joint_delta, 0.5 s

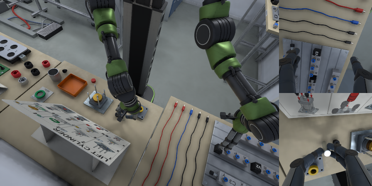R joints -39 33 38 25 -52 123, 510 153 62, -2 -19 -98, -11 -98 19, 10, tips 0 -14 145, 12 12 147, -12 15 146. L joints 41 32 51 -27 -114 -45, 442 594 139, 0 0 -100, -100 0 0, 126, tips 0 75 145, 12 -74 147, -12 -74 147. Torso joints 845. Base. Camera 807 267 726, -56 -12 -82, -35 93 10

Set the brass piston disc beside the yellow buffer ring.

R531390772494354535544t500478500i500524500m500521500 L500499503500499500500 B500500500
